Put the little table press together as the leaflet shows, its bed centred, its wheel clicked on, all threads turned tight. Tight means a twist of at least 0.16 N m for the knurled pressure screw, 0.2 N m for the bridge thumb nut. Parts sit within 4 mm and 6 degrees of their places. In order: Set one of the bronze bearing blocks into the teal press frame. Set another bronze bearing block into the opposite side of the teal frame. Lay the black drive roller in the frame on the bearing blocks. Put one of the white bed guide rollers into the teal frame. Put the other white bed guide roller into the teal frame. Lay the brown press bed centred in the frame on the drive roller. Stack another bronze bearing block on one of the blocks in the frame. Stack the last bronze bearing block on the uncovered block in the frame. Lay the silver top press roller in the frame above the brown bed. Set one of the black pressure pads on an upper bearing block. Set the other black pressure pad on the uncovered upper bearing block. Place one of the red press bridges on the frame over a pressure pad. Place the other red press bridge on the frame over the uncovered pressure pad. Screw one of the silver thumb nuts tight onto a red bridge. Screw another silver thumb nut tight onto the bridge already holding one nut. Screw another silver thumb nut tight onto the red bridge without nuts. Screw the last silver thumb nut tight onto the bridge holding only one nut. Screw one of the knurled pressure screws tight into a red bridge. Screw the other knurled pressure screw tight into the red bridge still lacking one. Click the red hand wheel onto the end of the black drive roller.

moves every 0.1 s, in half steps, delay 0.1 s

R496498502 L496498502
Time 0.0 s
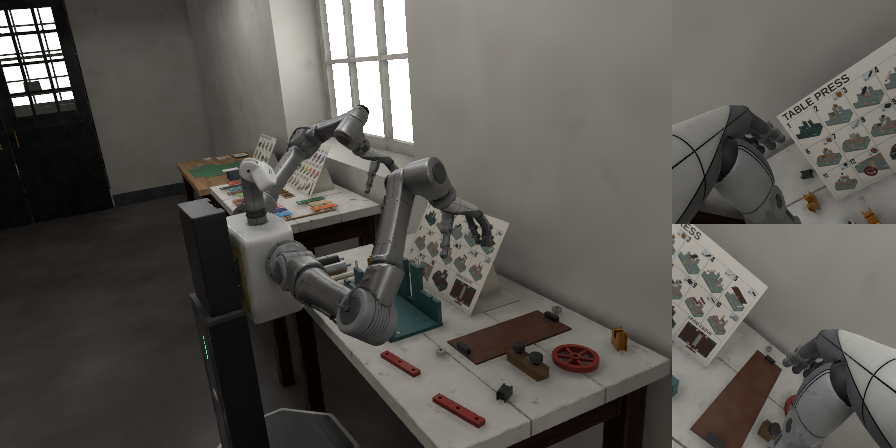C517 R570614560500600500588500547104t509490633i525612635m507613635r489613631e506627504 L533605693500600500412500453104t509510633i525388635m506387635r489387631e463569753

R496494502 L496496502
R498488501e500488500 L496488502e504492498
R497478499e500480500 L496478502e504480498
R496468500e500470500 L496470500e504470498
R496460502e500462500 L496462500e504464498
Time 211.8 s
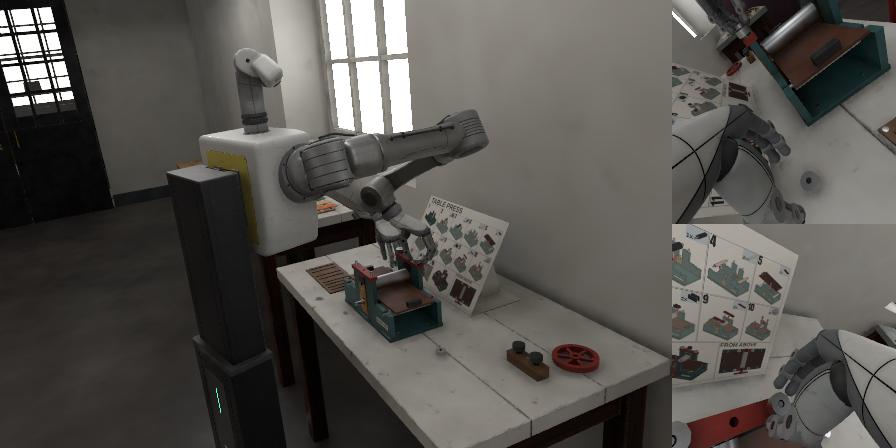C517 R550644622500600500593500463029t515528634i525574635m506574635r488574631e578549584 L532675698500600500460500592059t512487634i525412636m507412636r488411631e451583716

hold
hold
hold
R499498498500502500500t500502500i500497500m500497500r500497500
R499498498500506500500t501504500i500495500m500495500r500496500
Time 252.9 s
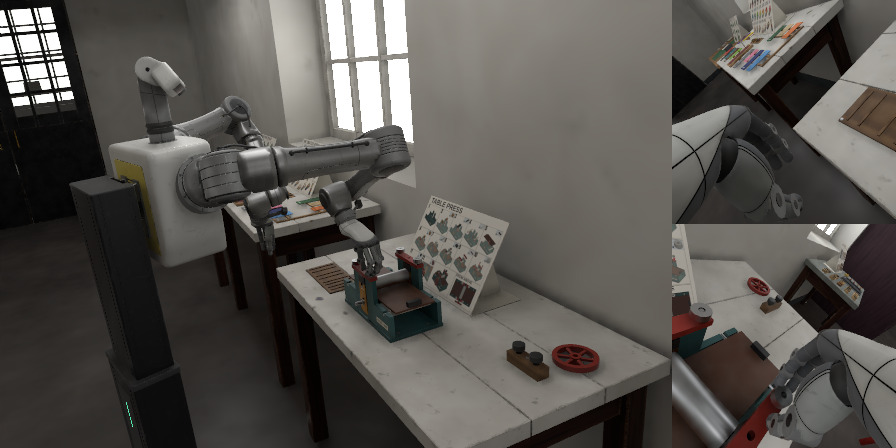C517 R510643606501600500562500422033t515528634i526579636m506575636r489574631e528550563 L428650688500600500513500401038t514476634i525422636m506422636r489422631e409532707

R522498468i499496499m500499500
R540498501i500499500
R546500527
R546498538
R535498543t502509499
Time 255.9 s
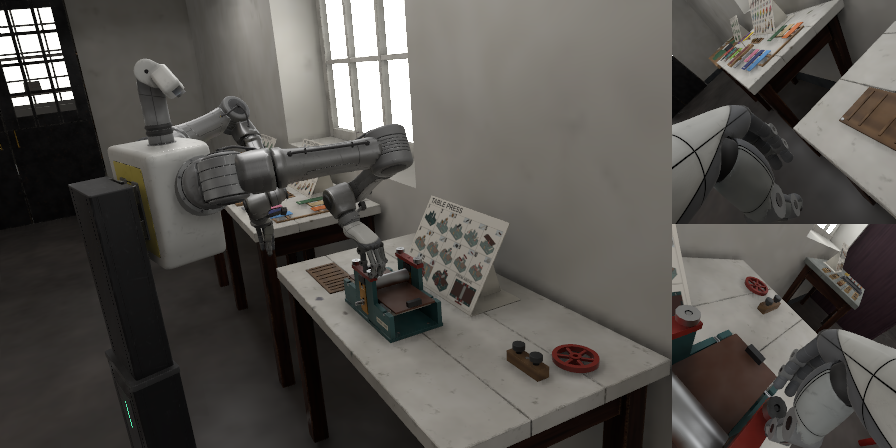C517 R514643605500600500562500422031t514526634i525573635m507573635r488575631e528549562 L428650688500600500513500401038t514476634i525422636m506422636r489422631e408532707

Rt500501500
hold
R497498497
hold
hold
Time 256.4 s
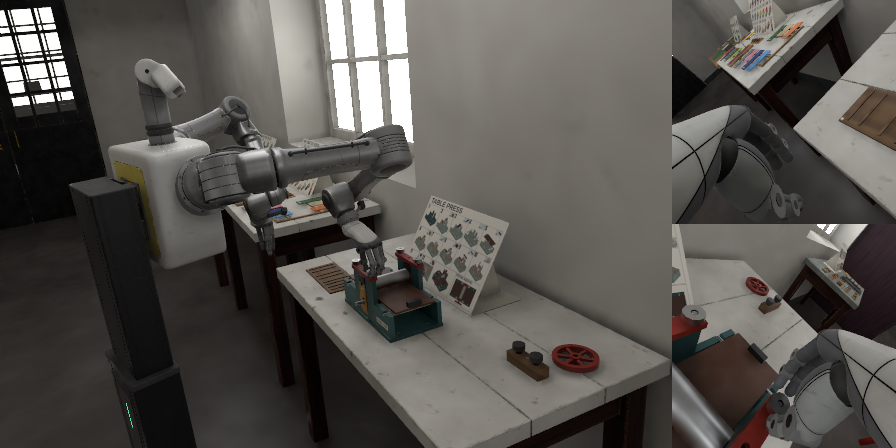C517 R514643606500600500562500422030t515528634i525574635m507573635r488575631e528549562 L428650688500600500513500401038t514476634i525422636m506422636r489422631e408532707

R497500499
hold
hold
hold
R473498495
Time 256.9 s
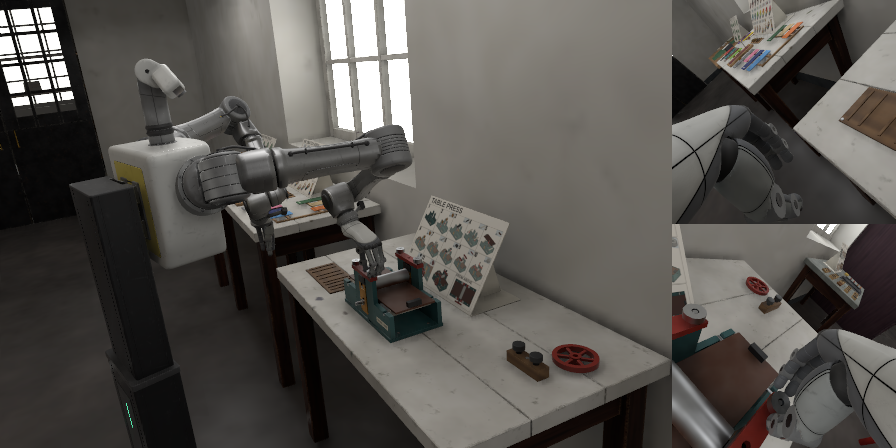C517 R513643606500600500562500422029t515528634i525574635m507573635r488575631e528549562 L428650688500600500513500401038t514476634i525422636m506422636r489422631e408532707

R455498488
R477498473
R509498463i500497500
R534500484
R544500515
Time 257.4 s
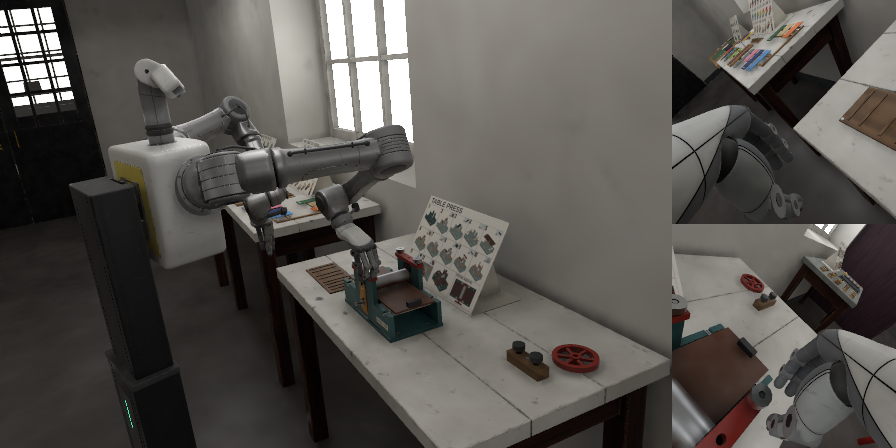C517 R512643601500600500562500422029t515528634i525573636m507573635r488575631e529549559 L428650688500600500513500401038t514476634i525422636m506422636r489422631e408532707

R545498534
R544498543
R525500548t502509499i500501500
R495498546t501504500
R467498515t500501500
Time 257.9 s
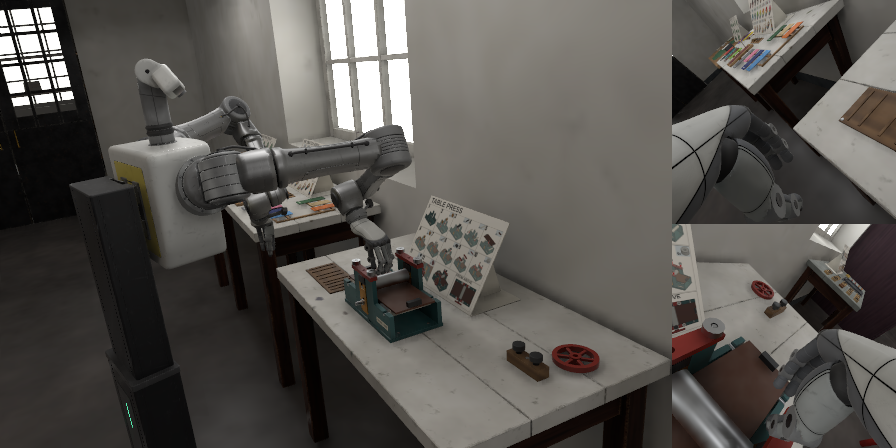C517 R520644613500600499562500422029t515529634i525574636m507573635r488575631e527550565 L428650688500600500513500401038t514476634i525422636m506422636r489422631e408532707

R450498477t500499500r500499500
R440498457r500493499
R445498453r500494499e503500492
R474498453m499493498r500499500
R507498457i498494499m500498499
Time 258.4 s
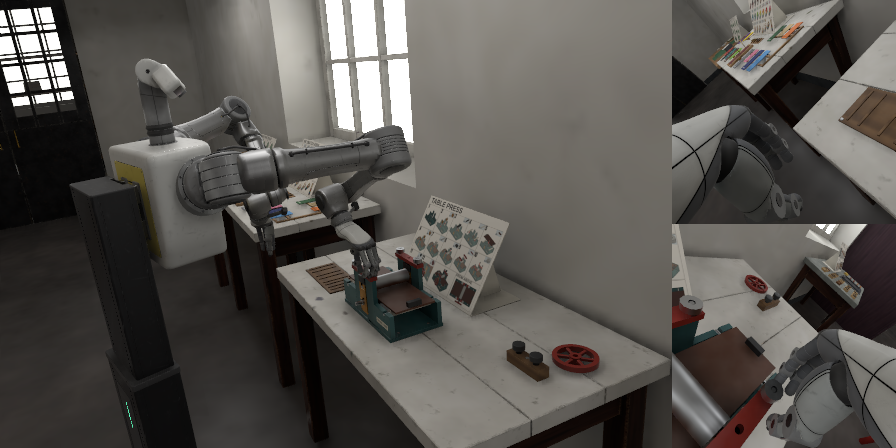C517 R509643603501600500562500422030t515528634i525575636m506574635r489573631e528549562 L428650688500600500513500401038t514476634i525422636m506422636r489422631e408532707

R532500483i499498499m500500499
R544500515m500501500
R546498534
R544498542
R522500547t502509499
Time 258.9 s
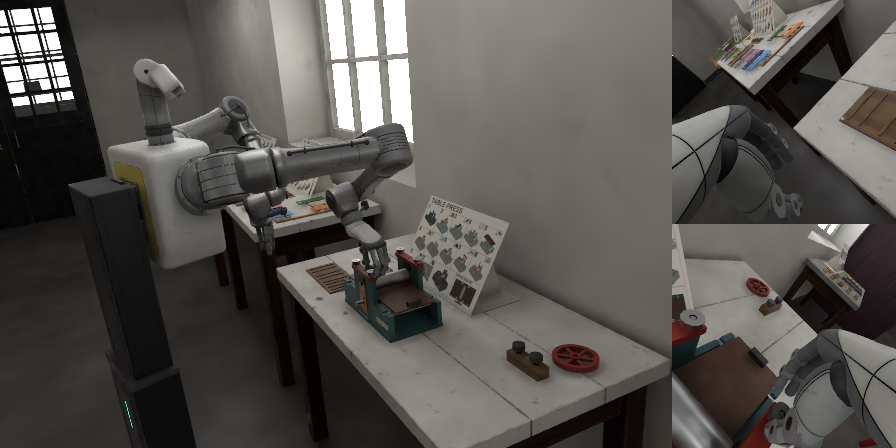C517 R519643607500600499562500422032t514525635i524573635m506574635r488574631e529549561 L428650688500600500513500401038t514476634i525422636m506422636r489422631e408532707

R495498546t501504499
R467498515t500501500
R452498478t500499500
R464498461
R484498461r500494499
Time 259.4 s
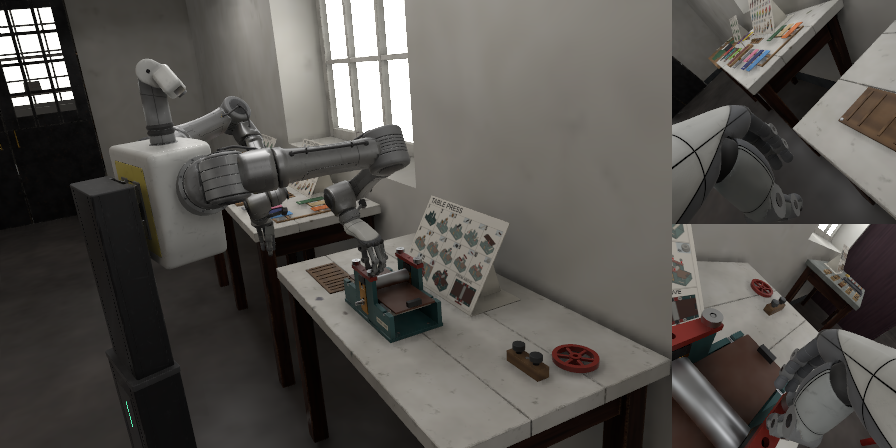C517 R514644609500600500562500422031t515528634i524573635m507578636r488575632e528550564 L428650688500600500513500401038t514476634i525422636m506422636r489422631e408532707

R495498476m499495499r500499500
R500500491m500498500
Rr500501500
hold
Rm500501500
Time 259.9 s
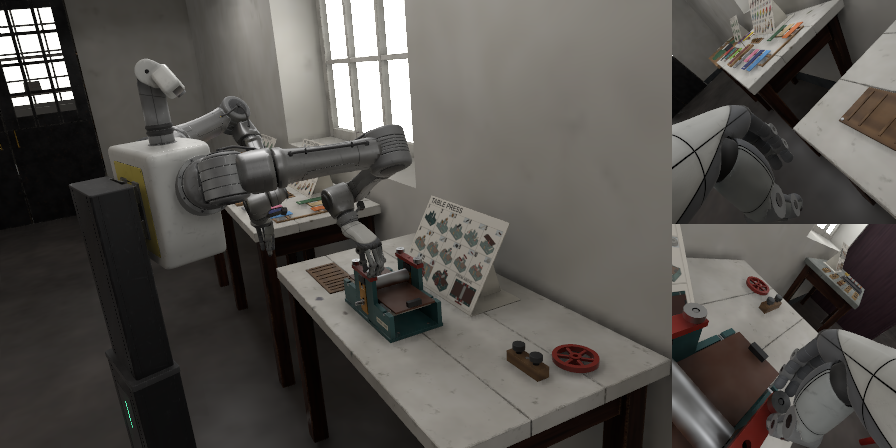C517 R514644606500600500562500422029t515528634i524573635m506573635r489574631e528549562 L428650688500600500513500401038t514476634i525422636m506422636r489422631e408532707

hold
R498496496
R500496496
hold
hold
hold
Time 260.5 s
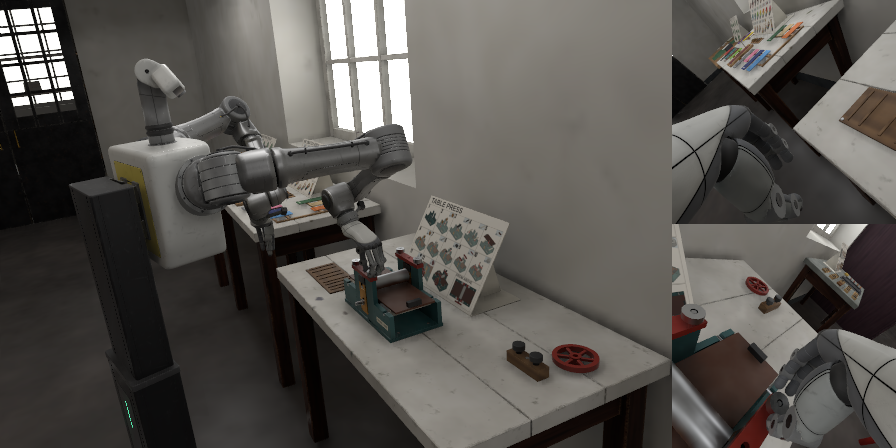C517 R514643606500600500562500422030t515528634i524573635m506574635r489574631e528549562 L428650688500600500513500401038t514476634i525422636m506422636r489422631e408532707

R473500495
R455498488
R477498473
R509498463
R534500484
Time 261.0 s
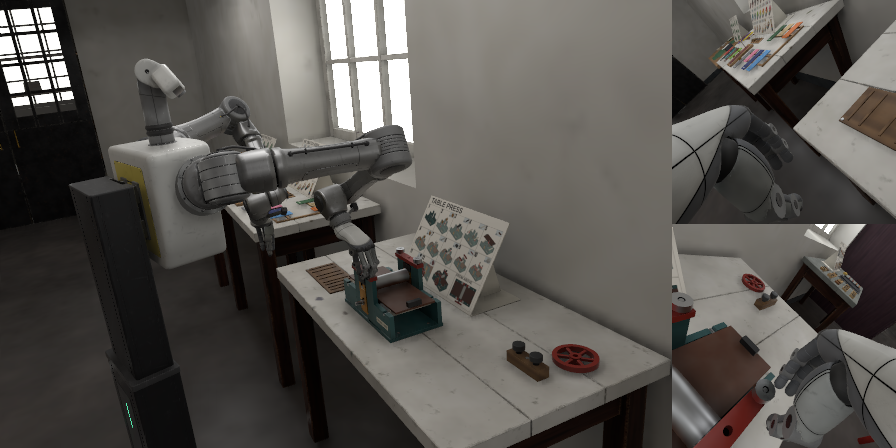C517 R510643601500600500562500422030t515528634i524574635m506574635r489574631e529549560 L428650688500600500513500401038t514476634i525422636m506422636r489422631e408532707

R542500514
R519498527
R499498527
R493500514t501507499
R495498503t501505500
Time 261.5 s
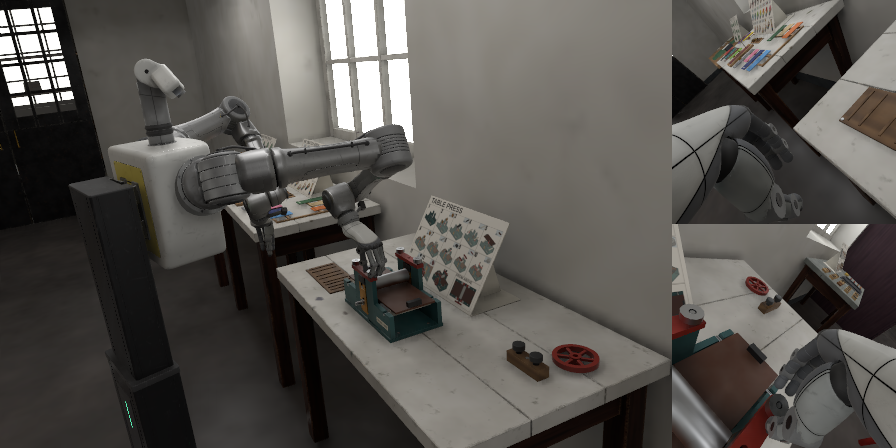C517 R514644606500600500562500422030t515527634i524574635m506574635r489574631e528549562 L428650688500600500513500401038t514476634i525422636m506422636r489422631e408532707

Rt500501500
hold
Rm500498500r500498500
R499500498500502500500i500496500m500495500r500495500
R499500498500504500500i500493500r500495500
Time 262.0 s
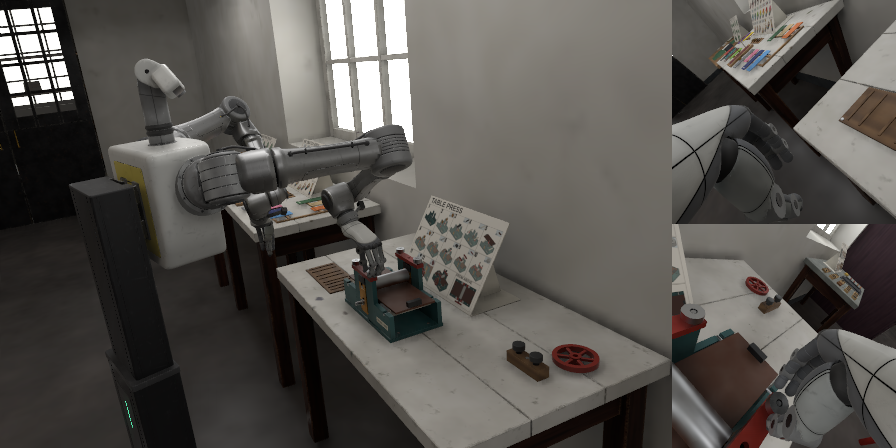C517 R514643606500600500562500421028t515528634i524573635m506572635r489572631e528549562 L428650688500600500513500401038t514476634i525422636m506422636r489422631e408532707

R499498498500510500500i500497500m500495500r500495500
R499498498500516500500i500496500m500495500r500495500
R499498498502528499500t500501500i500501500m500500499r500495500
R499498498502544499500t501512498i500495499m500499499
R499498498500562500500t503528491i499487495m500494497
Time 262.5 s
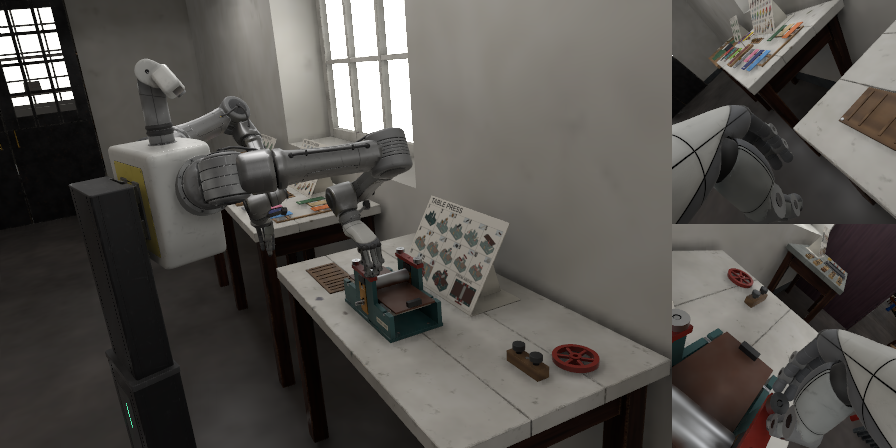C517 R514643606500600500542500409022t515529634i524568635m506568635r489565631e528552561 L428650688500600500513500401038t514476634i525422636m506422636r489422631e408532707

R498500496500580500500t505542481i498478491m500488495r500499500
R498500496500594500500t505541481i497479491m499487495r500499500
R499500494500602500500t505540481i496478491m499486494r500498500e506530471
R499500494502606499500t504539481
R499500494502606499500t505539481m500487495
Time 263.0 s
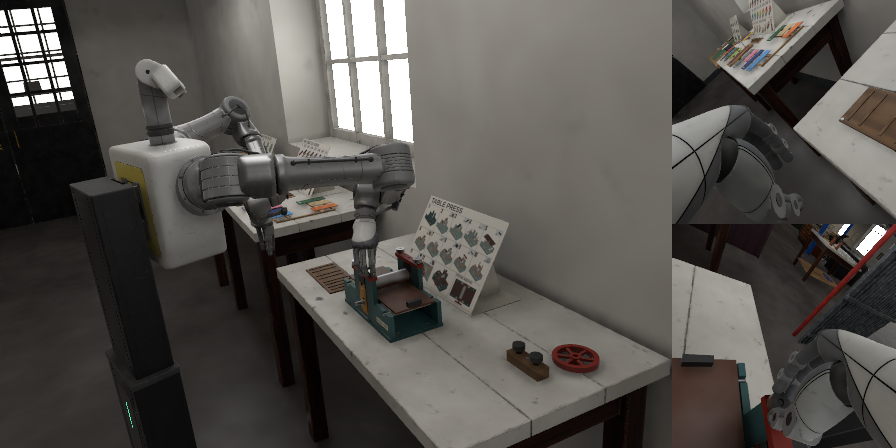C517 R514643606501600499457500410016t516534633i524566635m505567634r489562631e530560555 L428650688500600500513500401038t514476634i525422636m506422636r489422631e408532707

R499500494503606501500t504538482
R497500495503606501500t504536483i498479491
R497500495503606501500t503534485i499480492m501488495
R497500495502608499500t503533486i499481492
R497500495502608499500t502532487i499482493
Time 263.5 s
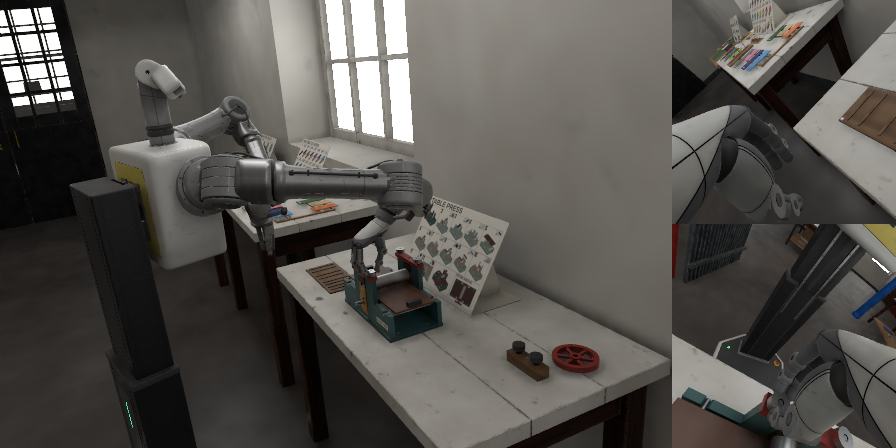C517 R514643606501600499401501488016t516533633i526565635m506567635r489562631e532566533 L428650688500600500513500401038t514476634i525422636m506422636r489422631e408532707

R497500495503604501500t502530488i497484494m500489496
R497500495503594501500t502529488i497485494
R498500496503578501500t502528489
R498500496502546499500t501526490i497486495m499488495
R499500498502516499500t501525491
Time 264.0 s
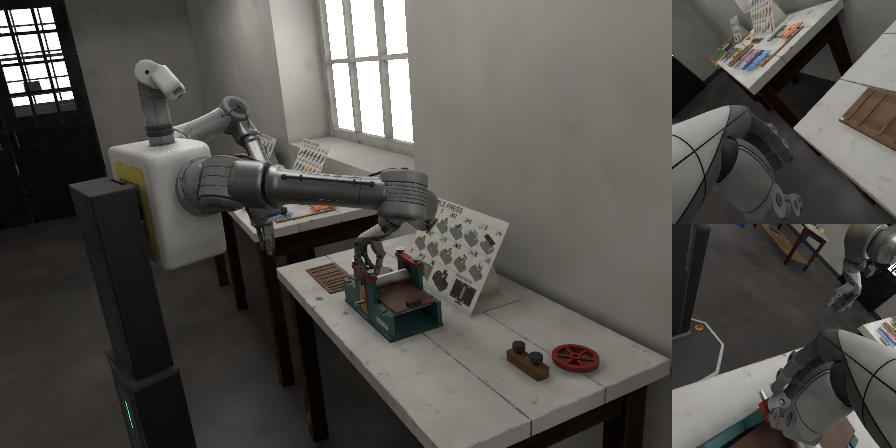C517 R513643605500600499419501559017t516534633i526565634m507569636r489562631e531565514 L428650688500600500513500401038t514476634i525422636m506422636r489422631e408532707

Rt501525491m499486494
Rt502526490m500485494
R500500500502506499500t502529489i497483494m500483493r500499500
R500500500502530499500t502529488r500498500
R498500501500550500500t502530488i496483493
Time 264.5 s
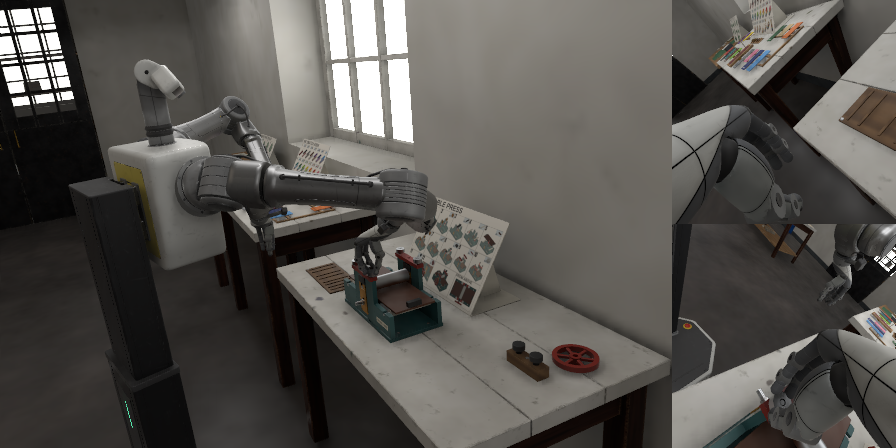C517 R513643605500600500426500567015t516535633i526563635m507569636r489561631e530564511 L428650688500600500513500401038t514476634i525422636m506422636r489422631e408532707

R501500502502538499500t502528489i496485494m499482493
Rt501525491i497488495
Rt501523492i498489496m499482493
Rt500521493i498490496
R504500505499506498500t500518494i498492497m499485494e502492504
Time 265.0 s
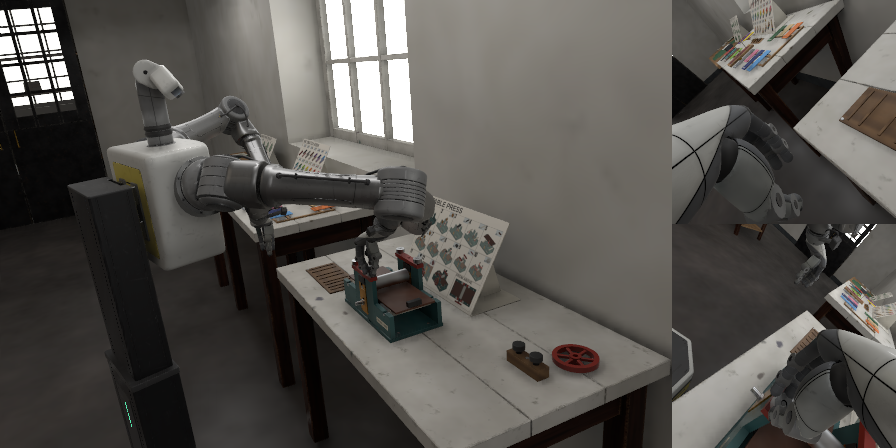C517 R513643605500600500438500578013t516536633i526561634m507570636r489560631e530562508 L428650688500600500513500401038t514476634i525422636m506422636r489422631e408532707

R503502503499530498500t500516495i498493497m499487495e502476499
R503502503501550497500t500515496i498494498
R506500504502538499500t500515496i498495498m500485494
R508500503502516499500t500516495m500484493
Rt500516495
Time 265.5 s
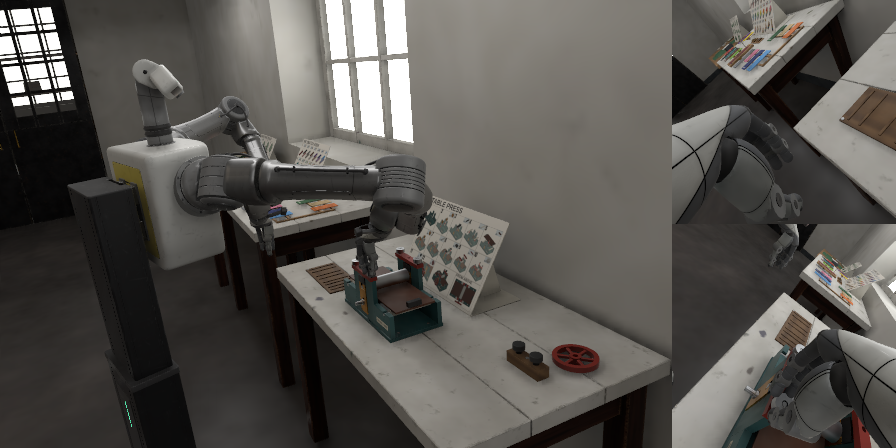C517 R512643605499600500460500592015t516534634i525561634m508570636r489560631e530557507 L428650688500600500513500401038t514476634i525422636m506422636r489422631e408532707

R507500501t500515495i498495498m498485494
R507500501501504497500t500516495
R507500501501526497500t500516495
R507500501501548497500t501519494i499493498
R507500501501542497500t501521493i499493497m499483493e506440528
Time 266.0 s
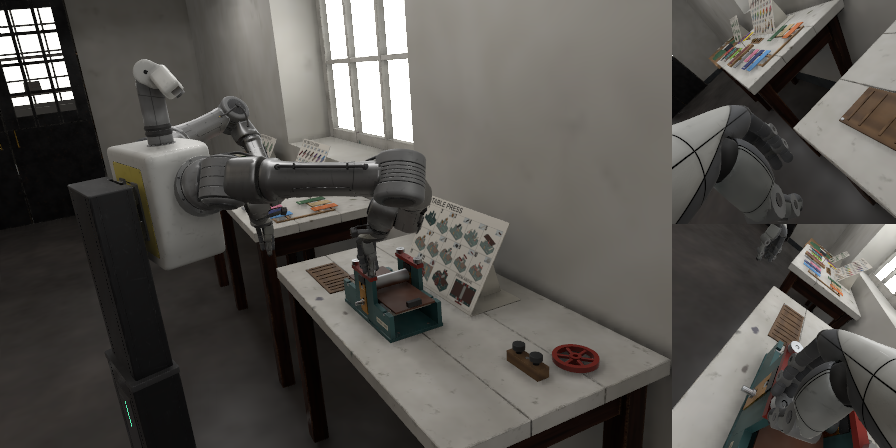C517 R512643605500600500477500597014t516535634i524561634m507570636r489560631e530551508 L428650688500600500513500401038t514476634i525422636m506422636r489422631e408532707

Rt501520493
Rt500519493i499496498m498485493
Rt500518494i499497500m498483493
Rt500517494i499497499m498483493
R511498499499504498500t500508498i499498499m499491497
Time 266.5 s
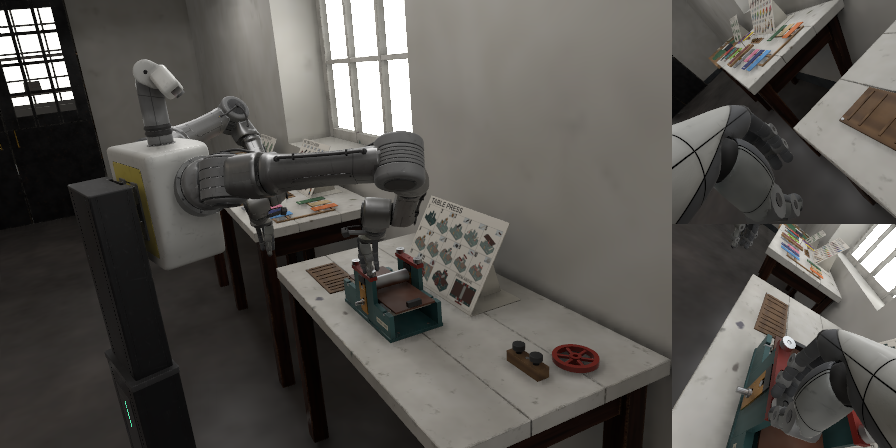C517 R512643605500600500485500599013t516535634i525560634m508570636r489560631e531547510 L428650688500600500513500401038t514476634i525422636m506422636r489422631e408532707

R511498499499508498500t500499500i500500499m500499500
R499502507503508501500m500501500r500501500e505458540
R494504507503508501500i500500499e505408592
R507498497499508498500t500501500i500501500m500501500r500502500e493386609
R510492493497508495500t500501499i500502500m500502500r500502500e490416582
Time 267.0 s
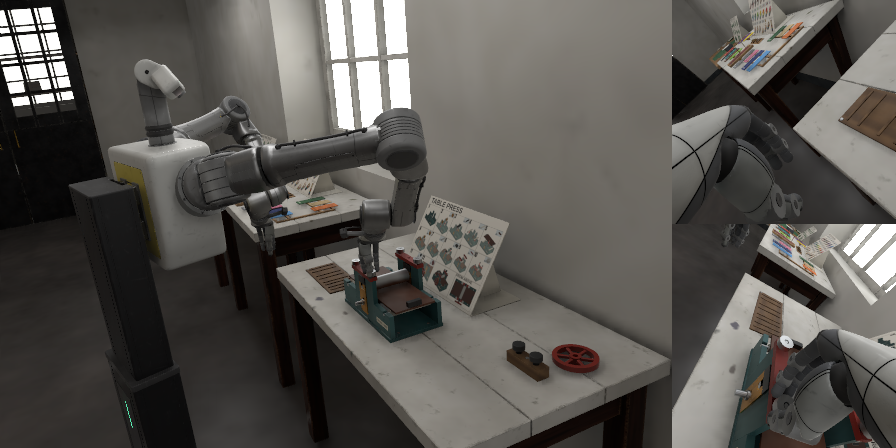C517 R512644606498600501492499600019t515532634i525562634m508572636r489561631e531530525 L429650688500600500513500401038t514476634i525422636m506422636r489422631e409532707

R507486497t499497499i500506500m500505499r500506500e492458535
R507468497t499492499i500512500m499507499r500512500
R506460495500494500500t498487500i500517501m499509500r500516500e502532420
R508474485500484500500t498487500i499516501m499509499r500517500e503588384
R518486476500476500500t498489501i499512501m499509500r500515500
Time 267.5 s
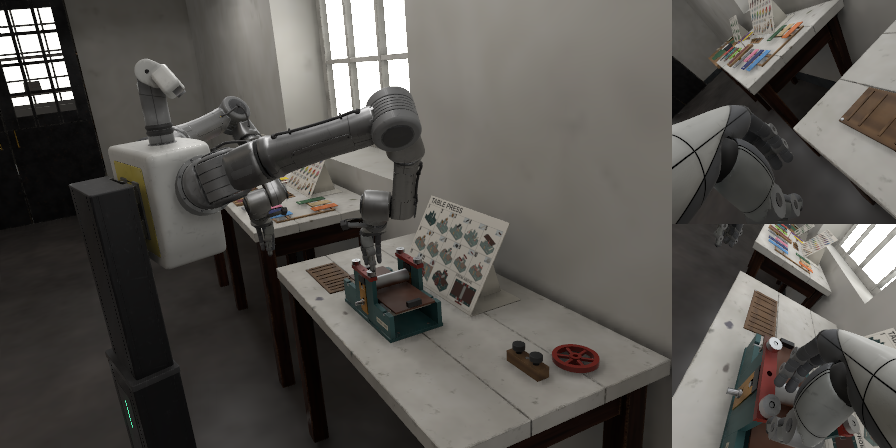C517 R515638605500600499489501599045t514520634i526581635m507582636r489579631e530532515 L428650688500600500513500401038t514476634i525422636m506422636r489422631e408532707

R521492475500472500500t498490500i499510500m499510499r500513500
R518494481502472499500t499494500m500506500
R517496483502472499500i500504500
R523498478500466500500m500501500
R542504463500446500500
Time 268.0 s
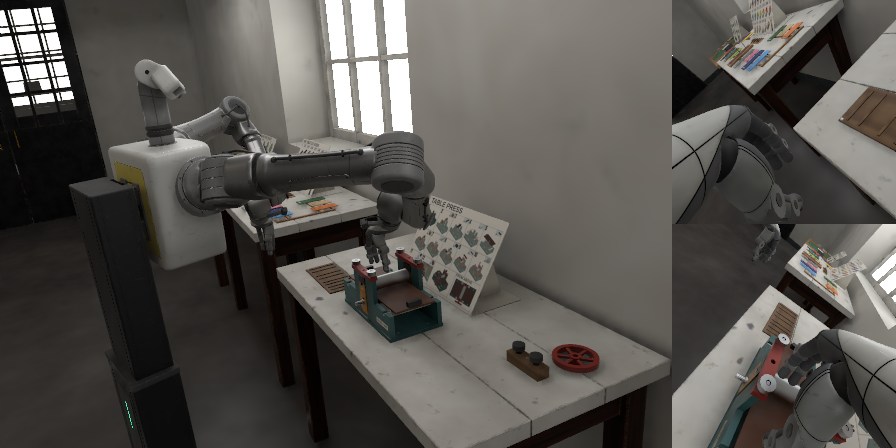C517 R521636599500600500461501592064t512511634i525591635m507591635r489591631e528547501 L428650688500600500513500401038t514476634i525422636m506422636r489422631e408532707

R559510446500424500500
R567514440500414500500
R570516441499414498500
R568518442497412499500
R568518442497412499500
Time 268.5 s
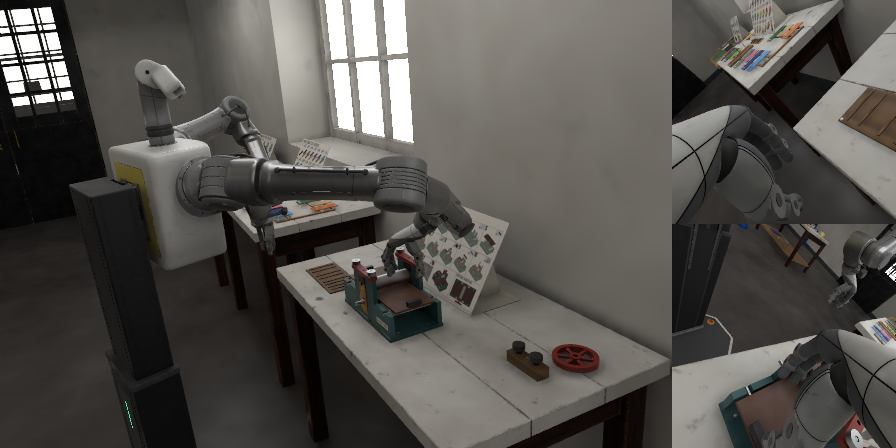C517 R539641583500600501408499539064t512511634i525591635m507591635r489591631e530557506 L428650688500600500513500401038t514476634i525422636m506422636r489422631e408532707

R568516442497412497500
R567518440496412495500e514504577
R567518440496414495500e510494575
R570516441496412495500
R570516441496412495500
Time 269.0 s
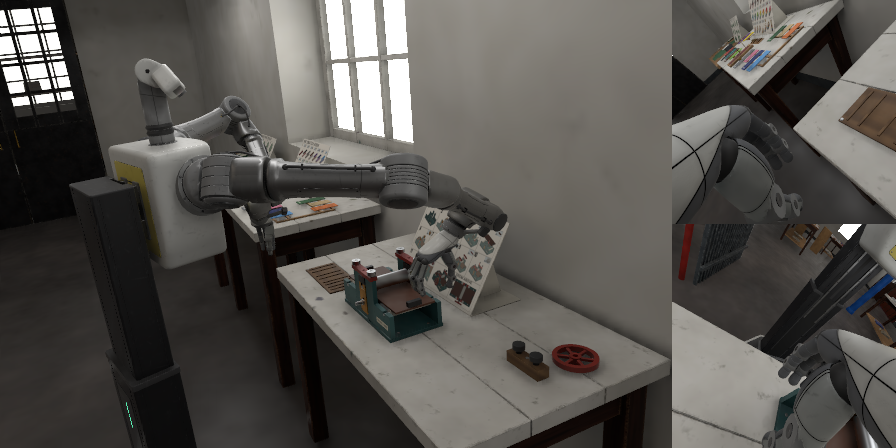C517 R558646567499600502409500459064t512511634i525591635m507591635r489591631e532558522 L428650688500600500513500401038t514476634i525422636m506422636r489422631e409532707

R570516441496412495500
R570514441496412495500
R570514441496412495500
R568514442497412495500
R568514442497410495500
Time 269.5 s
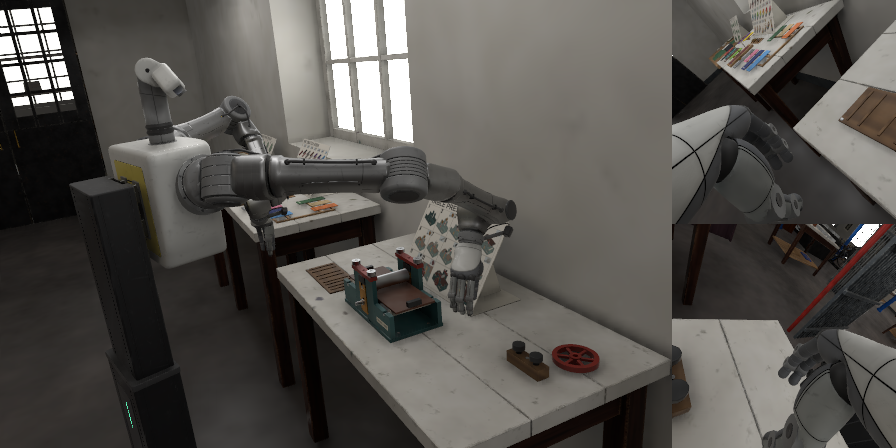C517 R577651551498600501467500405064t512511634i525591635m507591635r489591631e533556525 L428650688500600500513500401038t514476634i525422636m506422636r489422631e409532707

R570512441497410495500
R571512443498410496500
R569514444500412496500
R567518445500412496500
R564522448500414496500
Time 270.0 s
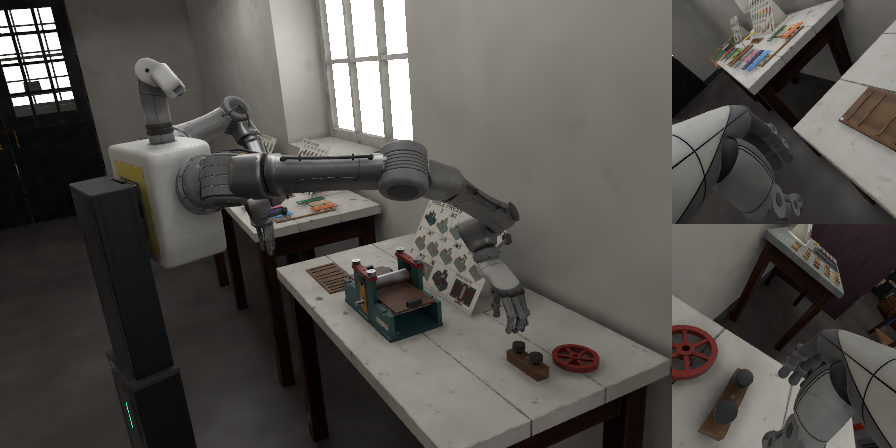C517 R596657535498600500547501412064t512511634i525591635m507591635r489591631e531552513 L428650688500600500513500401038t514476634i525422636m506422636r489422631e408532707

R555528452500422496500
R538532469500444496500
R523532483500466496500
R509518496
hold
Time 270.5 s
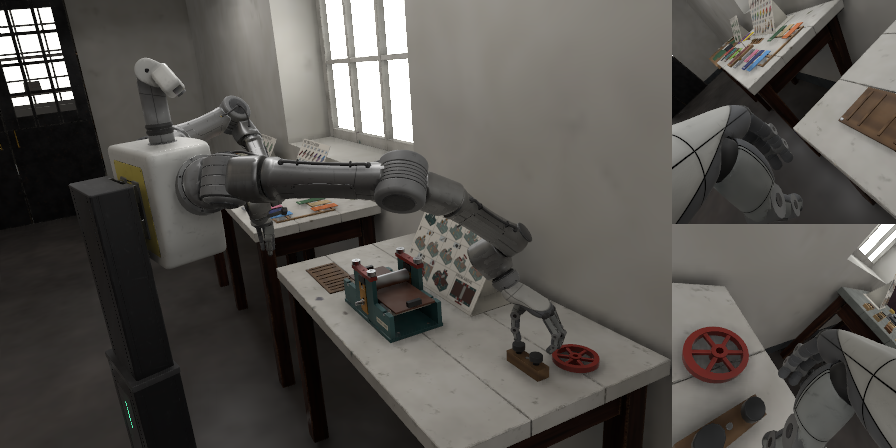C517 R605665527499600500580500440064t512511634i525591635m507591635r489591631e530556507 L428650688500600500513500401038t514476634i525422636m506422636r489422631e408532707

R498496501501498497500
hold
hold
hold
hold
